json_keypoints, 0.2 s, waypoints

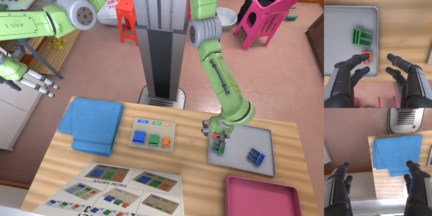R 400 -396 256, -1 0 -100, 0 100 0, 126, tips 18 -74 147, 18 74 147, -18 74 147, -18 -74 147. L 379 343 67, 0 0 -100, -1 -100 0, 40, tips 18 28 146, 18 -28 146, -18 -28 146, -18 28 146. Base. Camera 603 161 733, -41 -10 -91, -21 98 -2
{"right": {"points": [400.9, -396.5, 376.4, 400.0, -469.0, 256.1, 400.0, -322.9, 256.8], "thumb": [18.4, -73.8, 146.7], "index": [18.4, 73.7, 146.7], "middle": [-18.4, 73.7, 146.7], "ring": [-18.4, -73.7, 146.7]}, "left": {"points": [378.3, 343.7, 186.6, 378.4, 313.4, 66.7, 379.1, 372.9, 66.4], "thumb": [18.4, 27.8, 146.5], "index": [18.4, -27.7, 146.3], "middle": [-18.4, -27.8, 146.2], "ring": [-18.4, 27.8, 146.2]}, "base": [0.0, 0.0, 0.000]}

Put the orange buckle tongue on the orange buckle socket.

{"right": {"points": [400.0, -395.8, 377.3, 399.8, -468.9, 257.3, 399.9, -322.8, 257.3]}, "left": {"points": [371.5, 374.7, 175.1, 371.9, 345.7, 54.9, 371.4, 405.0, 55.3], "thumb": [18.4, 28.1, 146.1], "index": [18.4, -27.5, 146.1], "middle": [-18.4, -28.1, 146.3], "ring": [-18.4, 28.0, 146.3]}, "base": [-0.2, 0.3, 0.000]}
